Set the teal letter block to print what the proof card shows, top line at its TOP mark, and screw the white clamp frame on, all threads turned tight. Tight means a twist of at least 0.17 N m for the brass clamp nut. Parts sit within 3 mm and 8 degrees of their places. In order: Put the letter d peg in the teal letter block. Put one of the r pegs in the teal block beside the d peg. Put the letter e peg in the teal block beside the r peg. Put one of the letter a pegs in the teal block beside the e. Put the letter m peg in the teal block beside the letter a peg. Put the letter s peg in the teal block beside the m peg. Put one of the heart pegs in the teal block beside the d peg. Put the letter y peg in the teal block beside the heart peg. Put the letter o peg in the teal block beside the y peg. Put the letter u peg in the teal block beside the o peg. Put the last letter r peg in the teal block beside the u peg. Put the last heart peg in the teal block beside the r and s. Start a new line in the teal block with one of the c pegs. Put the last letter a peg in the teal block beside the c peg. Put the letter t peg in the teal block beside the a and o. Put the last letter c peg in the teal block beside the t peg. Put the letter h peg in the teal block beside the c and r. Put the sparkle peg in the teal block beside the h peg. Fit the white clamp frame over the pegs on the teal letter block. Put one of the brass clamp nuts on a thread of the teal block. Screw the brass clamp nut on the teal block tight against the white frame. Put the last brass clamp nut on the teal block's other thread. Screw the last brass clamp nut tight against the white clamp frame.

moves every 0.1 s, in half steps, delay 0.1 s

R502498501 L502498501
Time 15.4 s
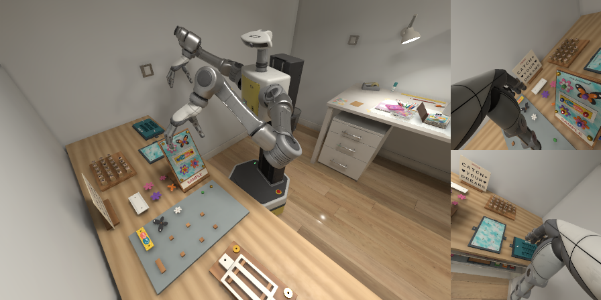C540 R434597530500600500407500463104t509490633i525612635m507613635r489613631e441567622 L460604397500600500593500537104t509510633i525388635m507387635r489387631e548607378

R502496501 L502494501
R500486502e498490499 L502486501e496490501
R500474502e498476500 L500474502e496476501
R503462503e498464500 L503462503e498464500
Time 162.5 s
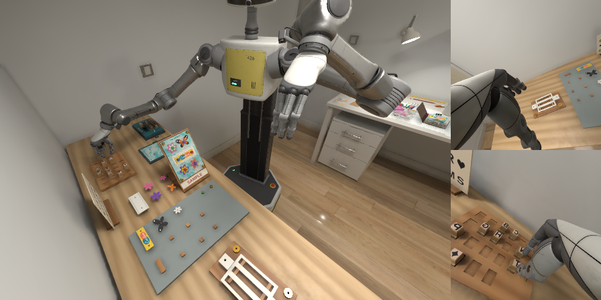C540 R334661448501600501424501435010t515532634i517570636m507547580r489544571e405623535 L536561351500600500554500584104t509510633i525388635m507387635r489387631e619564387

hold
hold
R500500502
R500500502
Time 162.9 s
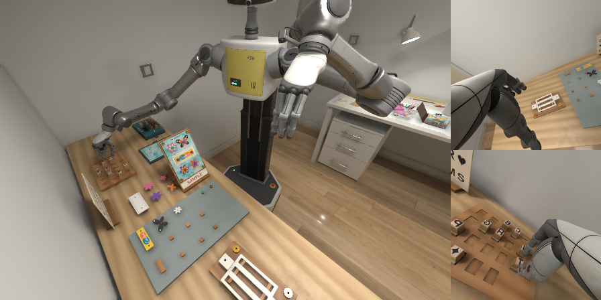C540 R334663449500600500424500435010t515532634i517570636m507547580r489544571e406624535 L536561351500600500554500584104t509510633i525388635m507387635r489387631e619564387

R503508503500502500500
R503518503t500501500i500497500
R502520501t501504500i500494500
R502518501i500494500
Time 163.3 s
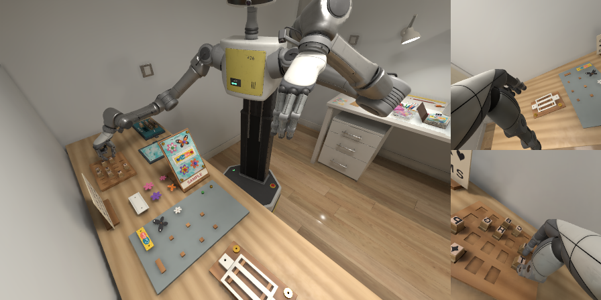C540 R334666449500600501423500436009t516532634i517569636m507547580r489544571e407625535 L536561351500600500554500584104t509510633i525388635m507387635r489387631e619564387

R500510502t500504501i500495500
Rt499500500i500497499
Rt500505499i501493498m500500499
Rt501510496i502490496m500500496r500500497
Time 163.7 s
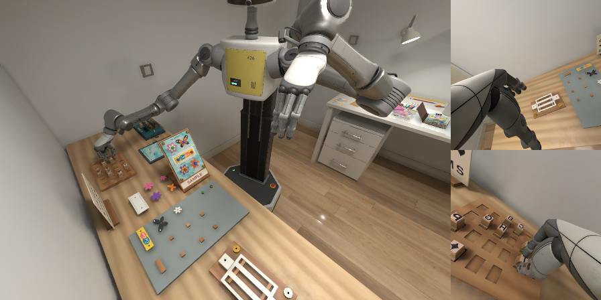C540 R334668449500600500423500436006t516534635i517564636m507547580r489544571e407626534 L536561351500600500554500584104t509510633i525388635m507387635r489387631e619564387

Rt501512496i502490496
R502494501t501513496i502489496m500500496r500500497
R502476501t501512497m500500497r500500497
R501454506t501512497m500500497r500500497
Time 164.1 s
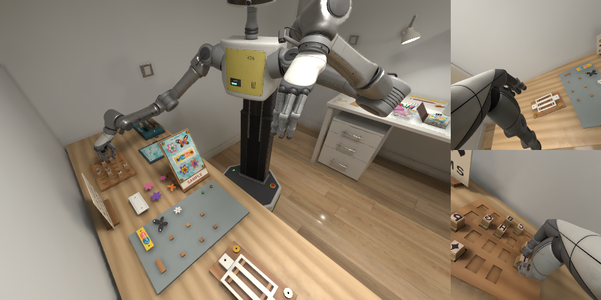C540 R334668449500600500423500436004t516535634i517563635m507547575r489544568e407626534 L536561351500600500554500584104t509510633i525388635m507387635r489387631e619564387

R506440525t501512497m500500497r500500497
R512440549
R517456578t501512497m500500497r500501497
R522474602
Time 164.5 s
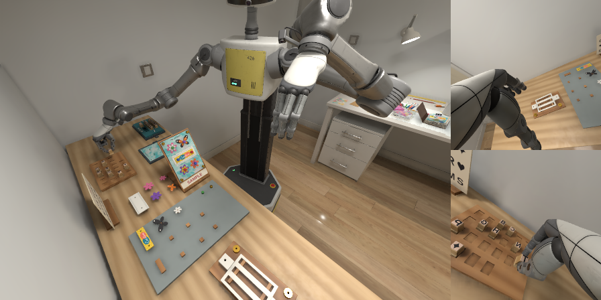C540 R335656456499600500423500436004t516535634i517564635m507547572r489544564e405624541 L536561351500600501554499584104t509510633i525388635m507387635r489387631e619564387

R524486611t501512497m500500497r500501497
R524490609
R522492610t501512497m500501498r500501498
R524492609t501512496
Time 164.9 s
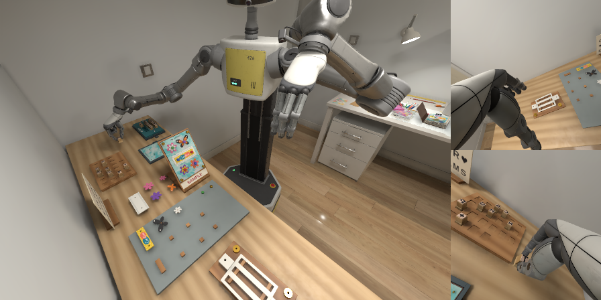C540 R340653479499600500423499436004t516536634i517564635m507547569r489545561e409624562 L536561351500600500554500584104t509510633i525388635m507387635r489387631e619564387

R524492611
R524494611
R524496611
R524496611
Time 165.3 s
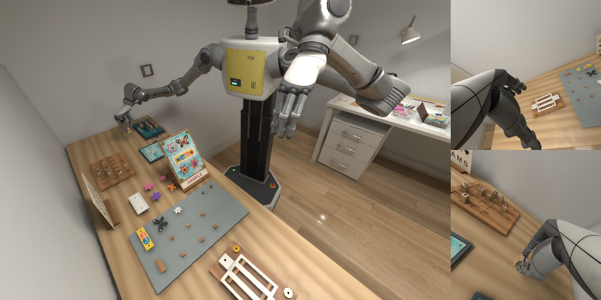C540 R345651503499600500423499436004t516536634i517564635m507548568r489546560e418622584 L536561351500600500554500584104t509510633i525388635m507387635r489387631e619564387

R524498611
R524500609
R522510600
R518520584
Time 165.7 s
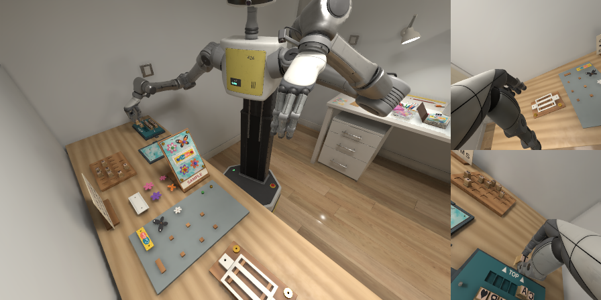C540 R350651526499600500423500436004t516536634i517564635m507548568r489546560e430618602 L536561351500600500554500584104t509510633i525388635m507387635r489387631e619564387

R510536551
R504546518
R502542501
R502532500
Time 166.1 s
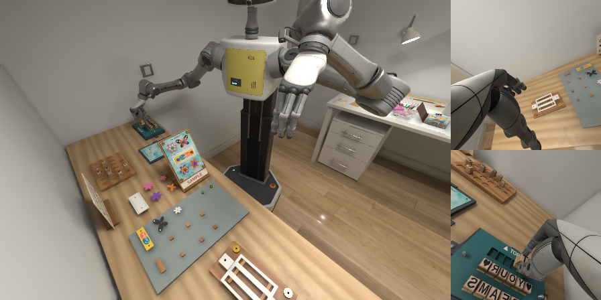C540 R352660535500600500423500436004t516536634i517564635m507548568r489546560e438618608 L536561351500600500554500584104t509510633i525388635m507387635r489387631e619564387

R502516501
hold
R502498501
hold
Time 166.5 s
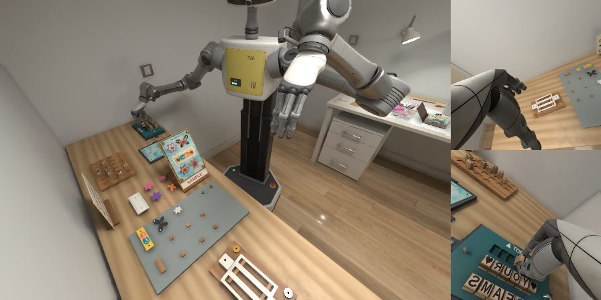C540 R352663535500600500423500436004t516536634i517564635m507548568r489546560e439620607 L536561351500600500554500584104t509510633i525388635m507387635r489387631e619564387

R500500500500502500500
R500504500500504502500
R499508502500506502500
R497508503
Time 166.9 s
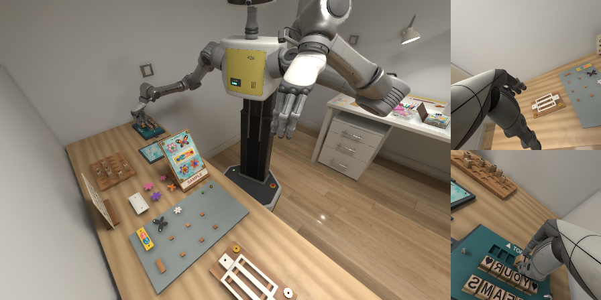C540 R351664535499600501422500438004t516536634i517564635m507548568r489546560e439621606 L536561351500600500554500584104t509510633i525388635m507387635r489387631e619564387

R496508501
R500506500
R502504500
hold
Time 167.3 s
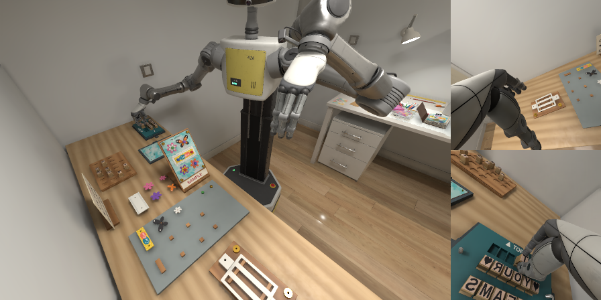C540 R351666535499600501421500439004t516536634i517564635m507548568r489546560e439622605 L536561351500600500554500584104t509510633i525388635m507387635r489387631e619564387

hold
R502498501
hold
hold
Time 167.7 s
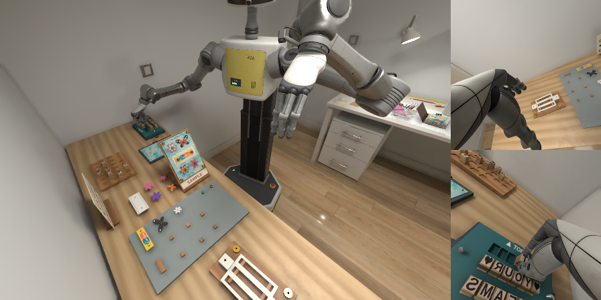C540 R351666535499600501421500438004t516536634i517564635m507548568r489546560e439622605 L536561351500600500554500584104t509510633i525388635m507387635r489387631e619564387

R502502501500502500500
R500506502t501509498i501491498
R500506500503500497500t500503499i500497499
R500504498507500494500t500499500i500500499
R497502497508500490500i500500499
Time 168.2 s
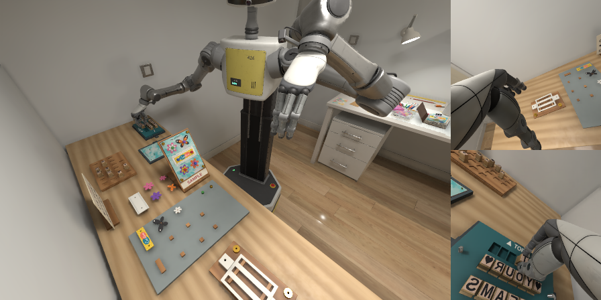C540 R351668535500600502421501439004t516535634i517564636m507548568r489546560e439622604 L536561351500600500554500584104t509510633i525388635m507387635r489387631e619564387

R495502497509500487500t500499500i500501500
R497500497508500490500
R498492499505500495500t500498499i500503500
R500468498t500498500
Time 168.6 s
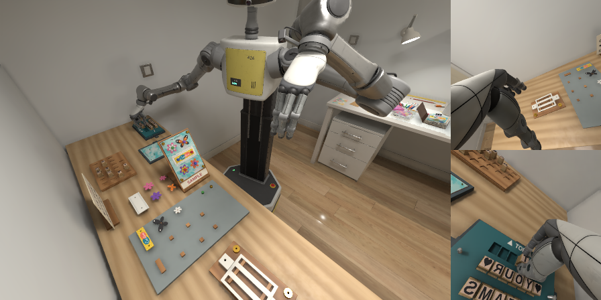C540 R350668534508599508421511439008t516533634i517566635m507548568r489546560e433620602 L536561351500600500554500584104t509510633i525388635m507387635r489387631e619564387

R499446488t500498500
R491450455499500502500t500499500i500502500m500500502r500499502
R483466420499498502500t500501500m500500504r500499506e453510448
R477480403498498500500i499501500m500499504r500497507
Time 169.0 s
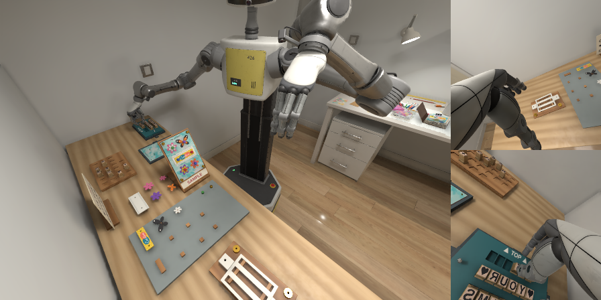C540 R349660530508599508421511439011t515531634i517568635m507548569r489546560e428617601 L536561351500600500554500584104t509510633i525388635m507387635r489387631e619564387

R478486398497498503500m499499508r500498507
R478488400r500499505
R480490400497500503500m500500505r500500504
R478490400497500503500
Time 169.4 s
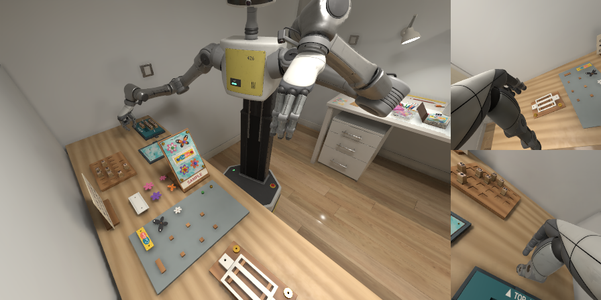C540 R344657508507600507422510438010t516532634i516570635m507547577r489543569e417620585 L535561351500600500554499584104t509510633i525388635m507387635r489387631e619564386

R478492400497498503500m500500502
R478492398497498503500
R478494398497498505500
R480494400497498505500m500500501
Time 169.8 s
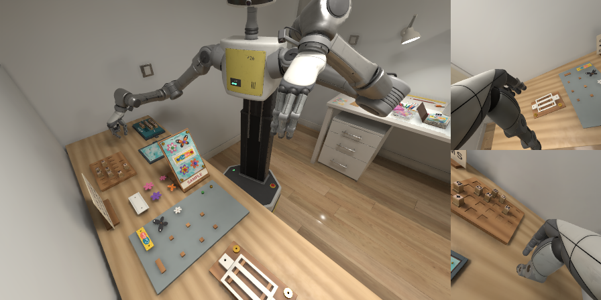C540 R338656486506600506422508438010t516532634i516570635m507547579r489543571e408621567 L536561351500600500554500584104t509510633i525388635m507387635r489387631e619564387

R480494400
R478494400495500503500
R478494398495500505500
R480498398497498505500
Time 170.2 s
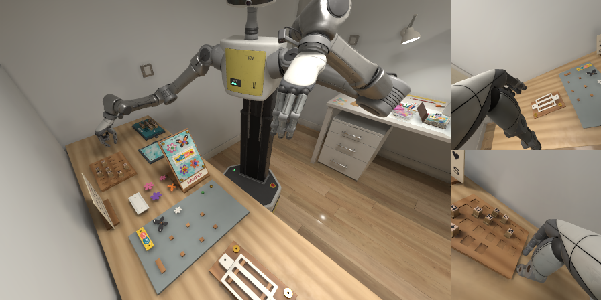C540 R333655463504600504423506437010t516532634i516570635m507547580r489543571e403621546 L536561351500600500554500584104t509510633i525388635m507387635r489387631e619564387

R480500398497498505500
R479502402
R481504410497500505500
R487516429495498505500
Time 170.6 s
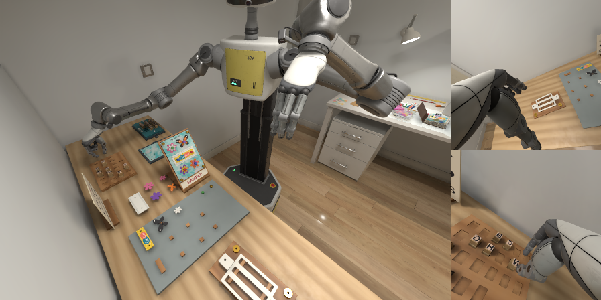C540 R328655441502600503423504436010t516532634i516570635m507547580r489543571e401616524 L536561351500600500554500584104t509510633i525388635m507387635r489387631e619564387

R493528452
R495534479
R499534494
R501524504
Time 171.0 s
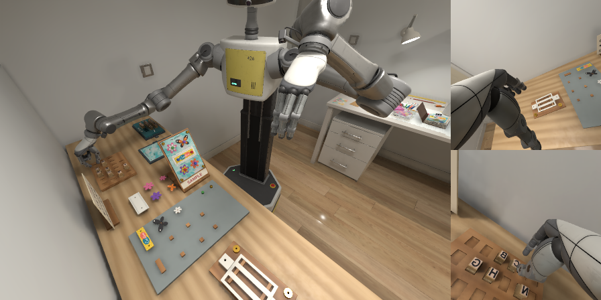C540 R325660429501600501424501435010t516532634i516570635m507547580r489543571e402613511 L536561351500600500554500584104t509510633i525388635m507387635r489387631e619564387

hold
hold
hold
hold
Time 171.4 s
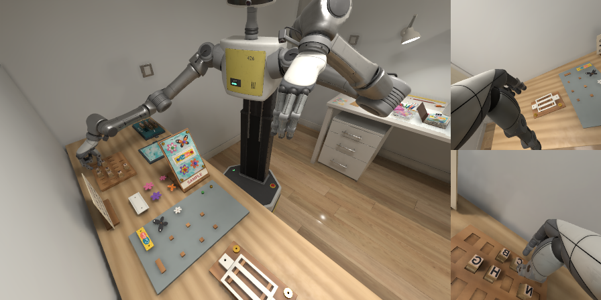C540 R325663429500600501424501435010t516532634i516570635m507547580r489543571e403614511 L536561351500600500554500584104t509510633i525388635m507387635r489387631e619564387

hold
R503500503
hold
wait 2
R502504501500502500500
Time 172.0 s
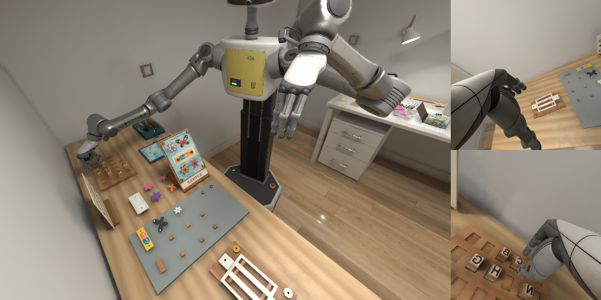C540 R325664429500600501424501435010t516532634i516570635m507547580r489543571e403615511 L536561351500600500554500584104t509510633i525388635m507387635r489387631e619564387

R504514499t500501500
R502518500500502500500t501504500i501496500
R500516502
R501508504t500504500i500496500
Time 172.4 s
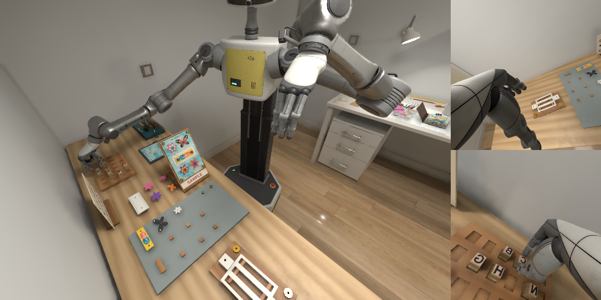C540 R325667429500600501423501437006t516534634i517568635m507547580r489543571e404615510 L536561351500600500554500584104t509510633i525388635m507387635r489387631e619564387

R503502503t500501500i500496500
Rt500502499i500498499
Rt500507498i501494498m500500498r500501498
Rt501511497i502491497m500500496r500500497
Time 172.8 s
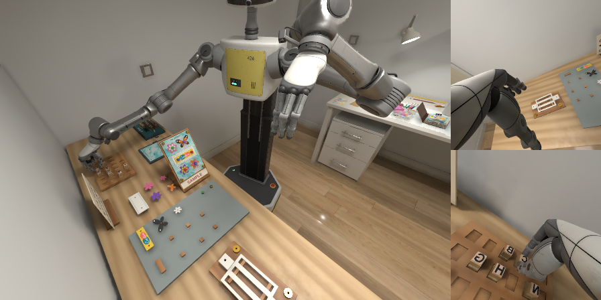C540 R326668429500600501423501437005t516535634i517566635m507547580r489543571e405616510 L536561351500600500554500584104t509510633i525388635m507387635r489387631e619564387

R500494502t500511497i501491497r500500497
R500476502t500510497i501490497m500500497r500500497
R503456505t500510497m500500497r500500497
R507442523t501510497m500500497r500500497
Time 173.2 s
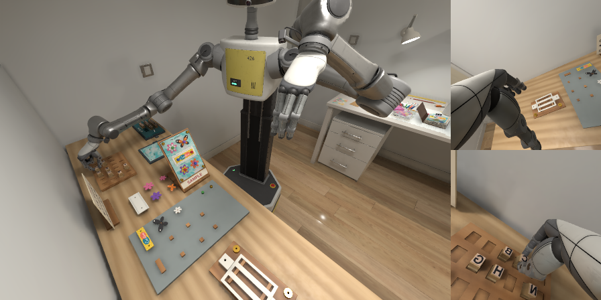C540 R325665429500600501423501437003t516537634i517565635m507547576r489544567e404615510 L536561351500600500554499584104t509510633i525388635m507387635r489387631e619564387

R513440546t500510497m500500497r500501497
R521456573t500510497m500500497r500501497
R528476594t500510497m500500497r500501497
R531488604t500510497m500500497r500501497
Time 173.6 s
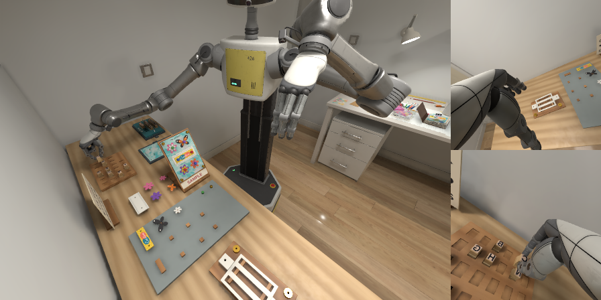C540 R329654440499600501423500437003t516537634i517565635m507547572r489545563e402618522 L536561351500600501554499584104t509510633i525388635m507387635r489387631e619564387

R531490604t500510497m500500497
R531492606t500510497m500501498r500501499
R531494606t500510497m500501498r500501499e514506602
R531496604t500510497e518500601
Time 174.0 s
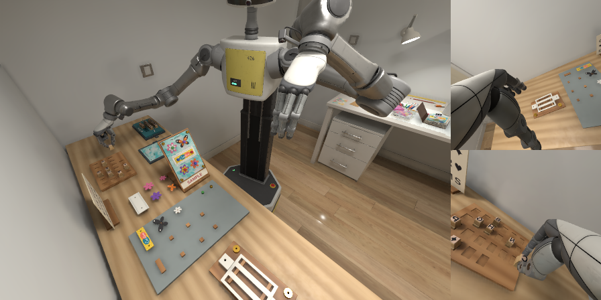C540 R335652463499600500423500437003t516537634i517565635m507548569r489546561e405623546 L536561351500600501554499584104t509510633i525388635m507387635r489387631e619564387

R531496604t500510497
R531494606t500510497
R531496606t500510497
R531496606t500510497
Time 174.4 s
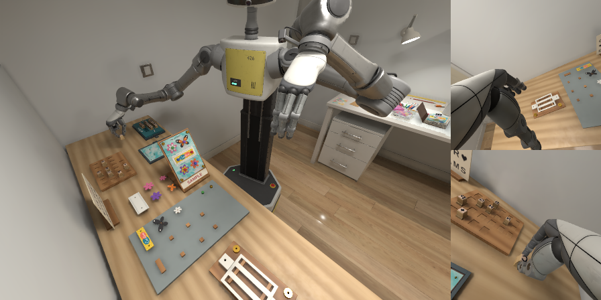C540 R342651485499600500423500437003t516537634i517565635m507548568r489546560e410623568 L536561351500600501554499584104t509510633i525388635m507387635r489387631e619564387

R531498606t500510497
R531498606t500510497
R531498604t500510497
R531500604t500510497
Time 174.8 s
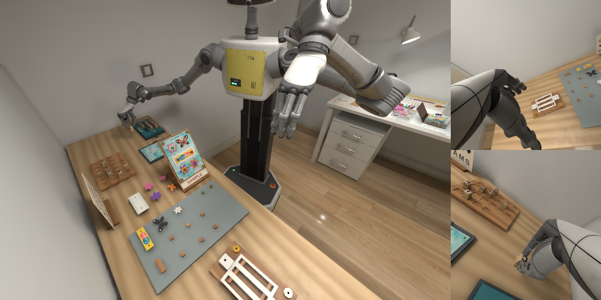C540 R348651508499600500423500437003t516537634i517565635m507548568r489546560e420621588 L536561351500600501554500584104t509510633i525388635m507387635r489387631e619564387

R532504601t500510497
R528514592t500510497
R522524575t500510497
R515536544t500510497
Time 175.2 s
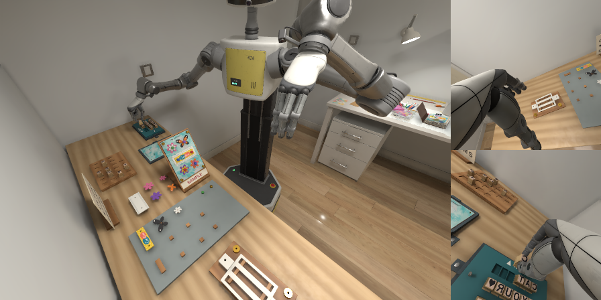C540 R354653528500600501423500436003t516537634i517565635m507548568r489546560e433618605 L536561351500600500554500584104t509510633i525388635m507387635r489387631e619564387

R506544515500500500500t500510497
R500542502t500510497
R500530500t499510497
R502516501t499510497
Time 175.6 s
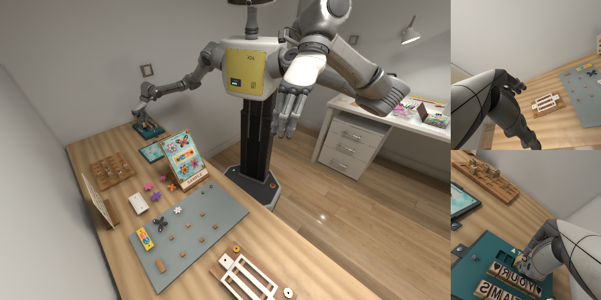C540 R355662532500600500423500436003t516537634i517565635m507548568r489546560e439620607 L536561351500600500554499584104t509510633i525388635m507387635r489387631e619564386

Rt499510497
Rt499510497
Rt499510497
Rt499510497
Rt499510497
Rt499510497
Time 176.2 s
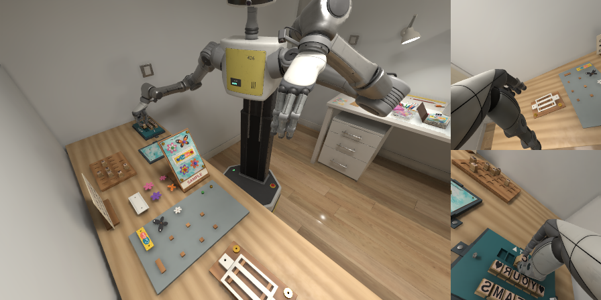C540 R355663532500600501423500436004t516537634i517565635m507548568r489546560e440621606 L536561351500600500554500584104t509510633i525388635m507387635r489387631e619564386

R502498500t499510497
Rt499510497
Rt499510497
Rt499510497
Rt499510497
R500498502t499510497
R499502502496498501500t499510497i502490497
R498506500t499510497
R498508500t499510497
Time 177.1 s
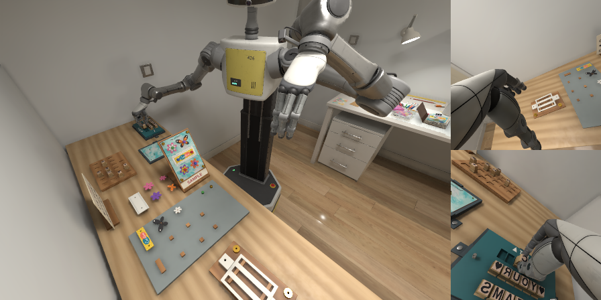C540 R355664532500600499423500436004t516537634i517565635m507548568r489546560e440621606 L536561351500600500554500584104t509510633i525388635m507387635r489387631e619564386

R498506500t498510497
R500506502t498510497
Rt498510497
Rt498510497
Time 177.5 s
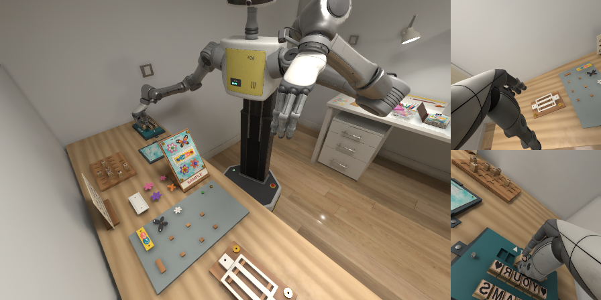C540 R354666531500600499423499436004t516537634i517565635m507548568r489546560e440622606 L536561351500600500554500584104t509510633i525388635m507387635r489387631e619564386

Rt498510497
Rt498510497
Rt498510497
R500502502t498510497
R500506502t498510497
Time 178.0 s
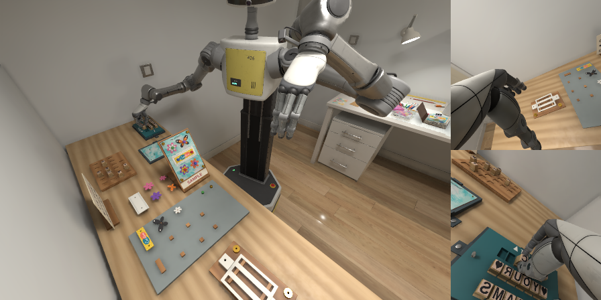C540 R354666531500600499423499436004t516537634i517565635m507548568r489546560e440622606 L536561351500600500554500584104t509510633i525388635m507387635r489387631e619564386

R502508500502500500500t499505499i500495499
R500506498505500497500t500499500i500499500
R497504497508500490500i500501500
R495502497511500485500
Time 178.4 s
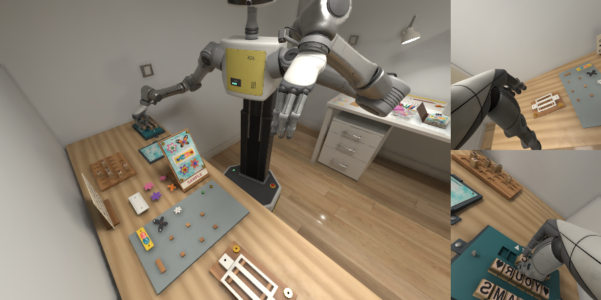C540 R354668531502600502423502436005t516535634i517566635m507548568r489546560e439622605 L536561351500600500554500584104t509510633i525388635m507387635r489387631e619564386

R495502497509500487500t500500499i500501500
R498498499507500494500t500499500i500501500
R501482498503500497500t500499500i500502500
R501454494i500501500
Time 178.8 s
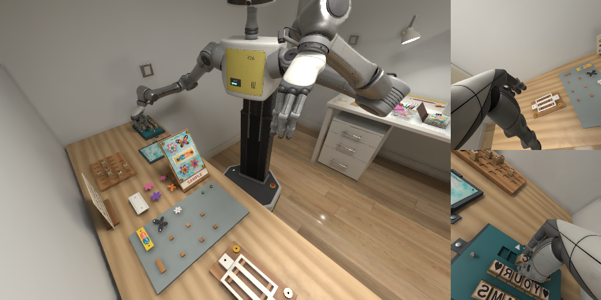C540 R353668531509599508424512436008t516534634i517567635m507548568r489546560e433620603 L536561351500600500554500584104t509510633i525388635m507387635r489387631e619564386

R496444468499500502500
R491458428t500499500i500501500m500499505r500498504
R487472400499500502500m500499506r500497507
R485482393499500502500i499501500m499499509r500497507
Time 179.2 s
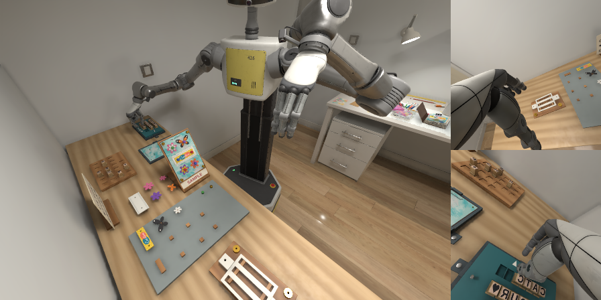C540 R352658520508599507424511436008t516533634i517569635m507547570r489545562e427618599 L536561351500600500554500584104t509510633i525388635m507387635r489387631e619564387

R487488392497500503500t500499500r500499506e455524416
R487490392m500500505r500500504
R487490392497498505500r500501503
R487490394497498505500m500500502
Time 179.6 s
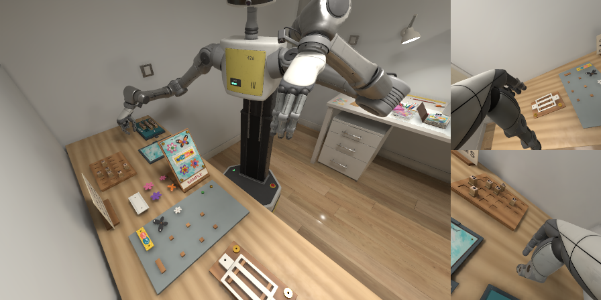C540 R348656496507600506424509436009t516532634i516569635m507546578r489543570e416622582 L536561351500600500554500584104t509510633i525388635m507387635r489387631e619564386

R487492392497500505500m500501502r500500501
R487494392
R489494392497500503500
R487494392495500505500
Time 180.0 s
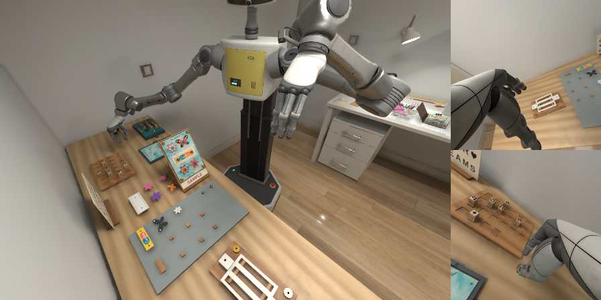C540 R345655472505600505424507436010t516532634i516569635m507547580r489543571e408623561 L536561351500600500554500584104t509510633i525388635m507387635r489387631e619564387

R487496392495500505500
R487496392
R487498394497500505500
R488502396497500505500
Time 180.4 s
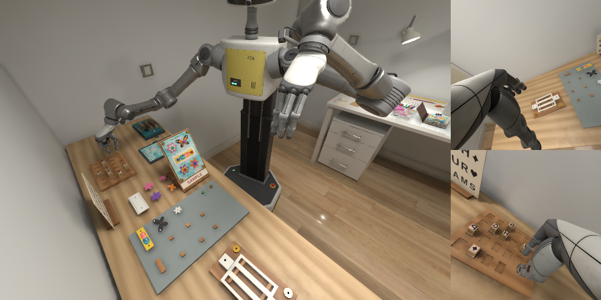C540 R341655448503600503423504436010t516532634i516569635m507547580r489543571e405623539 L536561351500600500554500584104t509510633i525388635m507387635r489387631e619564387

R490510408495500505500
R492520430
R497532460
R499538486
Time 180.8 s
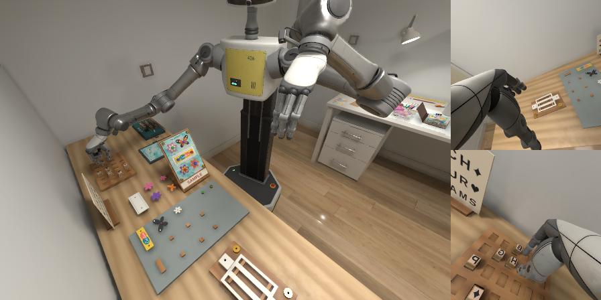C540 R339658429501600502423502436010t516532634i516569635m507547580r489543571e405620520 L536561351500600500554500584104t509510633i525388635m507387635r489387631e619564387

R502532500
R501516506
hold
hold
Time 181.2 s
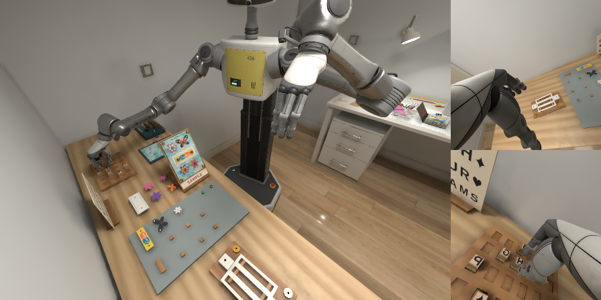C540 R339664428501600501423501436010t516532634i516569635m507547580r489543571e407622518 L536561351500600500554500584104t509510633i525388635m507387635r489387631e619564387

hold
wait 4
R500506502
R502516501500502500500t500501500i500499500
R502520501t500504500i500496500
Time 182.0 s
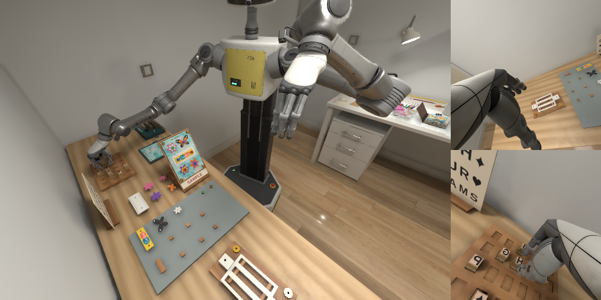C540 R339664429500600501423501436010t516532634i516569635m507547580r489543571e407622518 L536561351500600500554500584104t509510633i525388635m507387635r489387631e619564387

R502518501i500495500
R502510501t501504500i501495500
Rt500499500i500499500
Rt500504499i501496499m499500499r500500499
